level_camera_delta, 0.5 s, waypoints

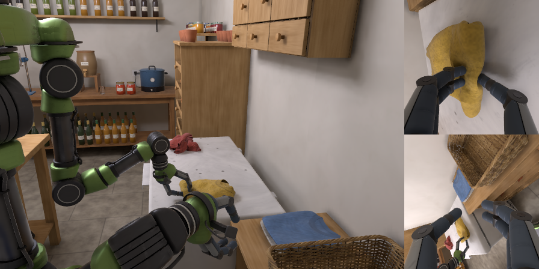R 63 384 508, 57 63 52, -31 76 -58, 34, tips 0 -26 146, 12 25 146, -12 25 147. L -62 598 1041, 67 73 10, -73 68 -11, 18, tips 0 17 144, 12 -17 145, -12 -18 145. Base. Camera 1484, 0 32 95, 100 -1 0

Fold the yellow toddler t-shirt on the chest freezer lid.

R500500500500500500501t500500500i500499500m500500500 L456495494500499493508t500505502i500497501m500497501 B500500500
